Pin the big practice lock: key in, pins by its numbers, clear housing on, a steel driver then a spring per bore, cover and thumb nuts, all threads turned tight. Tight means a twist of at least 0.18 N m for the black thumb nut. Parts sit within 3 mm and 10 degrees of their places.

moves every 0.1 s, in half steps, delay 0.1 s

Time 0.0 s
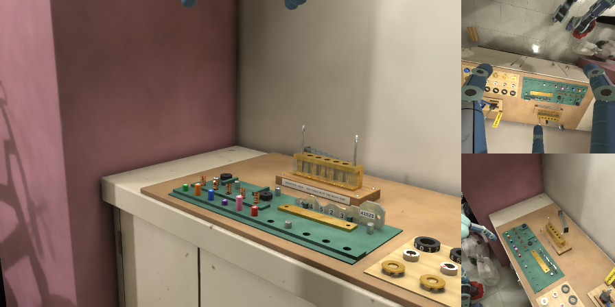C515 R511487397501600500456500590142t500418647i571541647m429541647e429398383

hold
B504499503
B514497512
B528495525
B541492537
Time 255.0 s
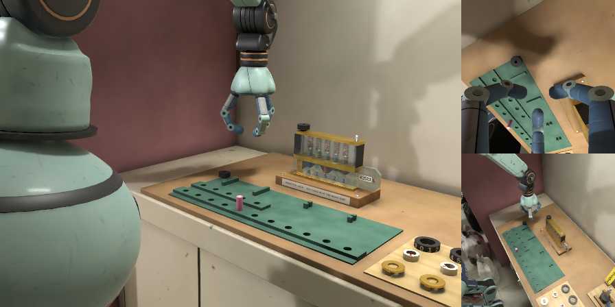C515 R512556509500600500600500500036t500474633i523513632m477513632e485429457

R462540507500408502500
R464542507500408502500
R466542507502406502500
R466544507502412502500
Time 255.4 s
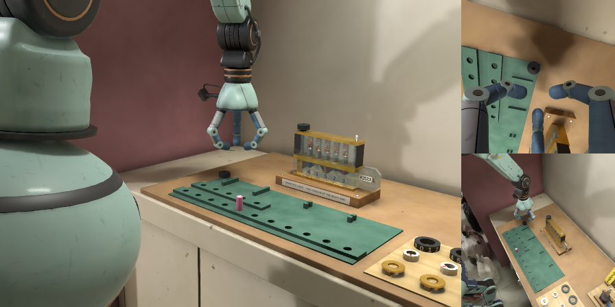C515 R504565511500600500577500564036t500474633i523513632m477513632e483434462

R470546506500432500500
R478544504500458500500
R488526502500480500500
R498508500
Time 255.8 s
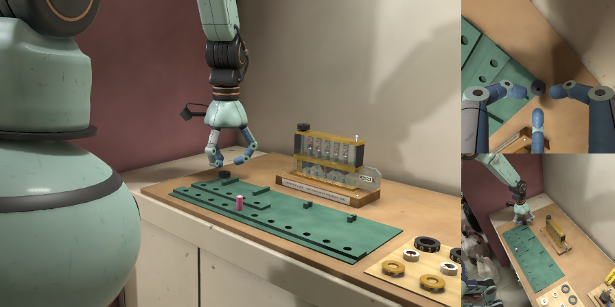C515 R499573512500600500549500587036t500474633i523513632m477513632e482439466

hold
hold
R500514500
R498528500
R498532500502502500500
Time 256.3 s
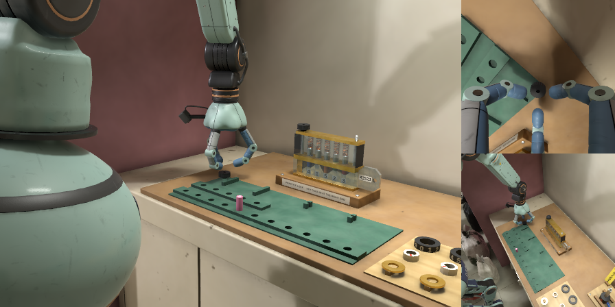C515 R499575512500600500549500587036t500474633i523513632m477513632e483441467

R500526500
R500518498
R500508500
hold
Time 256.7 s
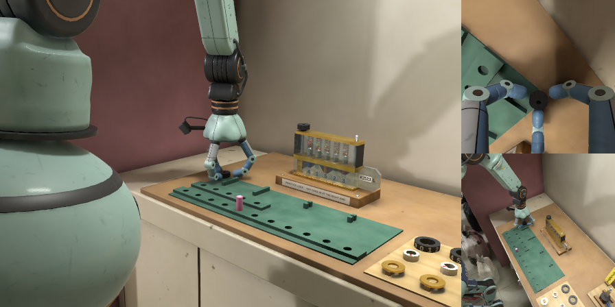C515 R499580511500600500550500586036t500474633i523513632m477513632e484444468

hold
Rt500506500i496498500m504498500
hold
Ri496498500m504498500
Rt500503500i496498500m504498500
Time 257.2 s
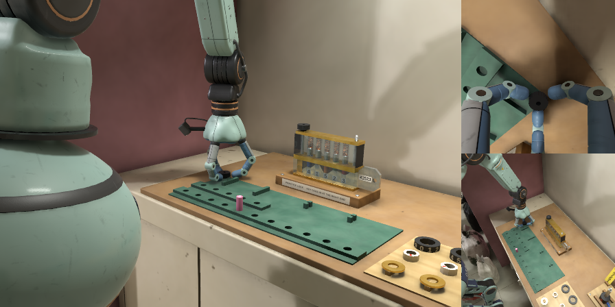C515 R499580512500600501550500586028t500479633i520511632m480511632e484444468

Rt500503500i496498500m504498500
Ri496498500m504498500
Rt500500499i498499499m502499499
Rt500503497i494496496m506497496
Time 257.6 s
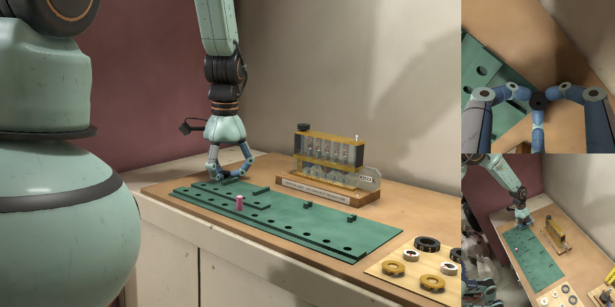C515 R499580512500600501550500586023t500481633i517510633m483510633e483444468

Rt500506495i490494492m510495492
Ri489494493m510494493
Ri490495494
Rm508495496
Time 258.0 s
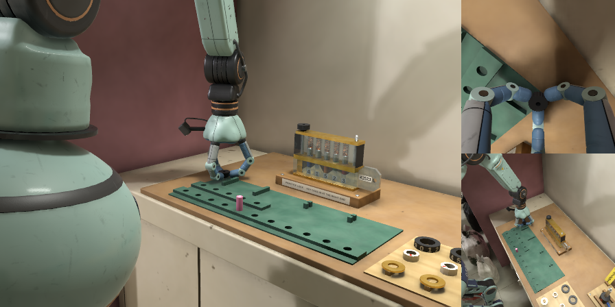C515 R499580512500600501550500586021t500481631i516509631m485509631e483444468

Rt500506497
hold
hold
R502474500
